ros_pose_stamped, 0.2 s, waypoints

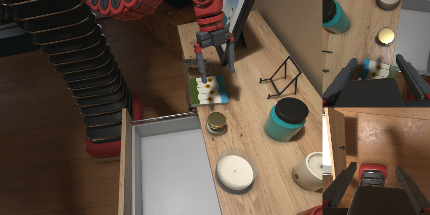R 682 8 1127, 0 0 -100, 0 -100 0, 80. L 444 647 983, 37 9 -92, 24 -97 0, 80. Camera 870 506 1435, -59 -8 -80, 8 98 -16
right_pose: {position: {x: 0.6820, y: 0.0083, z: 1.1269}, orientation: {x: 1.000, y: 0.000, z: -0.001, w: 0.002}}
right_gripper: {position: 0.0800}
left_pose: {position: {x: 0.4442, y: 0.6470, z: 0.9831}, orientation: {x: -0.974, y: -0.116, z: -0.193, w: 0.025}}
left_gripper: {position: 0.0800}

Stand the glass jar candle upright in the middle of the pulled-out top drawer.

right_pose: {position: {x: 0.6826, y: 0.0077, z: 1.1265}, orientation: {x: 1.000, y: 0.000, z: -0.001, w: 0.001}}
left_pose: {position: {x: 0.4753, y: 0.6198, z: 0.9769}, orientation: {x: -0.958, y: -0.144, z: -0.245, w: 0.037}}
